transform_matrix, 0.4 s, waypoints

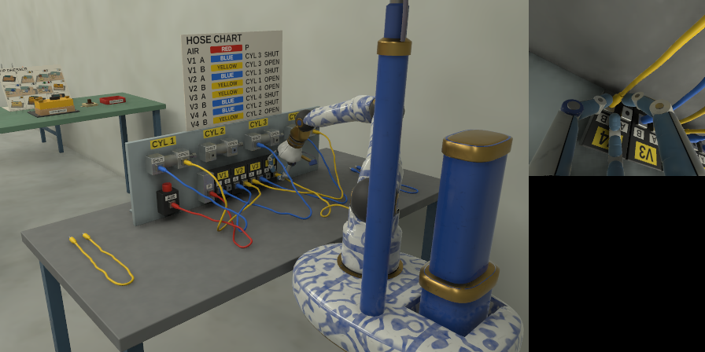R 658 -254 71, 49 1 -87, -1 100 1, 23, tips 0 -16 147, 15 8 146, -23 9 146. Base. Camera -561 889 647, 71 -62 -33, -66 -75 0
matrix: -0.869 -0.008 0.495 0.658 -0.002 1.000 0.012 -0.254 -0.495 0.009 -0.869 0.071; gripper: 0.023; thumb: 0.000 -0.016 0.147; index: 0.015 0.008 0.146; middle: -0.023 0.009 0.146
base: 0.000 0.000 0.000

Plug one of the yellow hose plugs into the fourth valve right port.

matrix: -0.885 -0.008 0.466 0.660 -0.005 1.000 0.007 -0.254 -0.466 0.004 -0.885 0.063; gripper: 0.005; thumb: 0.000 -0.010 0.144; index: 0.008 0.004 0.143; middle: -0.017 0.010 0.144
base: 0.001 0.000 0.001
